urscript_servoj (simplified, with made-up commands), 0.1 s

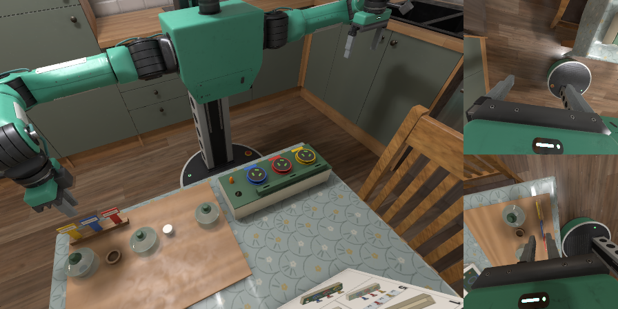R joints 118 90 -110 107 -87 97 -72, 446 -559 157, 0 2 -100, -100 2 0, 22. L joints 95 91 -62 129 112 -116 42, 337 441 286, 0 1 -100, 0 -100 -1, 110. Torso joints 518. Camera 913 -303 635, -66 26 -71, 42 91 -6
right: servoj([2.0513, 1.5771, -1.9212, 1.8722, -1.5203, 1.6893, -1.2506])
right: rq_move(204)
left: servoj([1.6664, 1.5904, -1.0840, 2.2469, 1.9513, -2.0162, 0.7407])
left: rq_move(0)
set_torso([0.518])

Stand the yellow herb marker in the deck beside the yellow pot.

right: servoj([2.0209, 1.6091, -1.9115, 1.8012, -1.5562, 1.6825, -1.3474])
right: rq_move(208)
